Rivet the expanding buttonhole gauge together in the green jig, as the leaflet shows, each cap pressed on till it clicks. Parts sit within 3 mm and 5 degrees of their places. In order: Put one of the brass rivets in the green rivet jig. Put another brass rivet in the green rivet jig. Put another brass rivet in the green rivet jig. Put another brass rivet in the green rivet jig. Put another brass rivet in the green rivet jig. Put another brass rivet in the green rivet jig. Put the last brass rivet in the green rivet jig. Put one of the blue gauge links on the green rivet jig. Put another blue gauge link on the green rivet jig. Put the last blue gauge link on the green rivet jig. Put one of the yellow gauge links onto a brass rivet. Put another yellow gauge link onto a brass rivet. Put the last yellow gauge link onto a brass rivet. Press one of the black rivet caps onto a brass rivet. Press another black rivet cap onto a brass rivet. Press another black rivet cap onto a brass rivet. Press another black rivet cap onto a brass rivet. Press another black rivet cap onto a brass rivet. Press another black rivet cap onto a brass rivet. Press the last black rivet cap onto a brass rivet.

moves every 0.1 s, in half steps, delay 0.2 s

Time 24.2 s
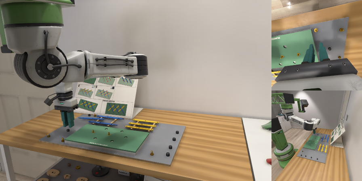C514 R416601482500600500407500537020e499532463

R409514511
R433522508
R462528505
R483526503
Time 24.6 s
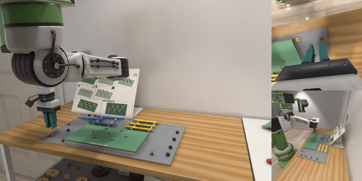C514 R396603484500600500407500537020e479535476

R494518501
hold
hold
R500500500
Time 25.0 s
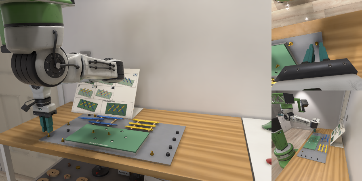C514 R392608485500600500407500537020e474538478

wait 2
R501508498
R501516498
R500520500
R500518500
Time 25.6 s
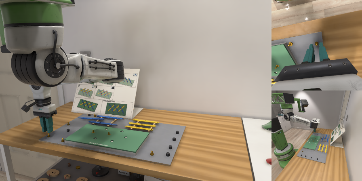C514 R392608485500600500407500537020e474539478

R500512500
R500506500
hold
R498502499
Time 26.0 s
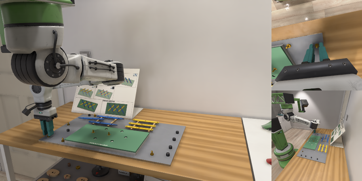C514 R393612485500600500407500537020e474540478

hold
hold
hold
R500498500500500500480
